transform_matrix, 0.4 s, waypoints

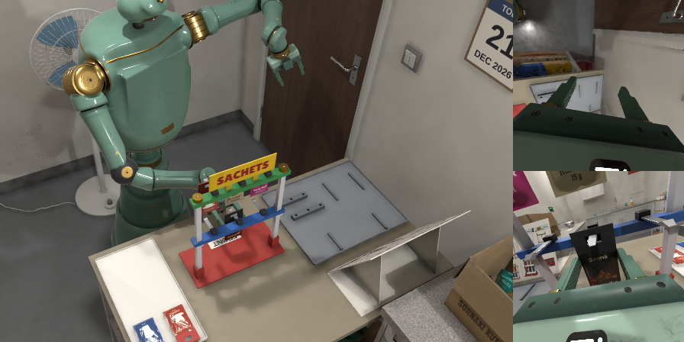R 571 -110 165, 94 -35 0, -35 -94 -1, 66. L 380 416 386, 21 37 -90, 45 78 43, 77. Base. Camera 1314 -998 1543, -43 57 -70, 76 65 7
right matrix: -0.005 -0.349 0.937 0.571 -0.013 -0.937 -0.350 -0.110 1.000 -0.014 0.000 0.165; gripper: 0.066
left matrix: -0.868 0.449 0.212 0.380 0.497 0.785 0.370 0.416 0.000 0.426 -0.905 0.386; gripper: 0.077
base: 0.000 0.000 0.000

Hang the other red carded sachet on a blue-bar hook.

right matrix: 0.006 -0.350 0.937 0.571 -0.011 -0.937 -0.350 -0.110 1.000 -0.008 -0.010 0.165; gripper: 0.081
left matrix: -0.868 0.450 0.212 0.381 0.497 0.785 0.370 0.416 0.000 0.426 -0.905 0.386
base: 0.000 0.000 0.001
